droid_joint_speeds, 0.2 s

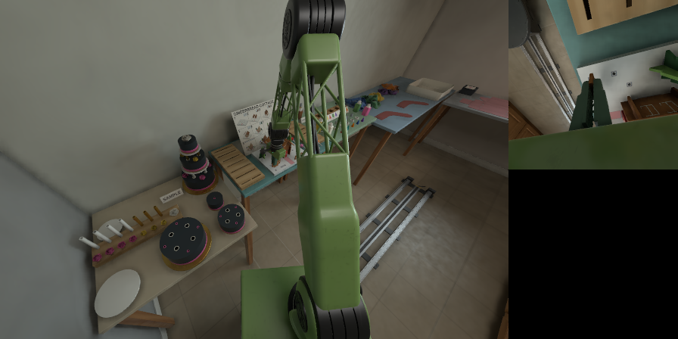R joints -2 42 118 1 20 -121, 752 20 916, 0 0 -100, 85 53 0, 5. Torso joints 710. Base. Camera 21 189 1633, 70 -5 -71, -7 -100 0

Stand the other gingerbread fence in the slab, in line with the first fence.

[0.24, 0.07, -0.16, 0.00, 0.10, -0.24, 1.00, 0.000, 0.000, 0.000, 0.00]
